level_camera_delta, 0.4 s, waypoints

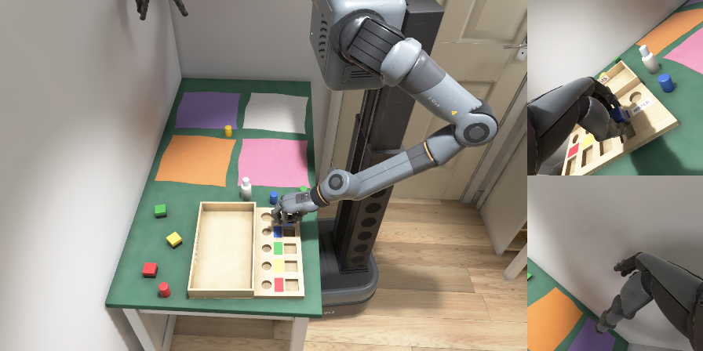R -287 524 1154, 0 100 0, -100 0 -10, 96, tips 17 -13 122, 29 106 123, 6 107 125, -18 107 121. L 73 976 761, -18 98 1, 98 18 -1, 30, tips 17 -23 123, 26 -70 125, 6 -70 125, -13 -42 57. Base. Camera 1051, 0 72 69, 100 0 0

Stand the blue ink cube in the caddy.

R499500500 L512515495500500500485t501491498i499505499m500504499r500500500 B500500500
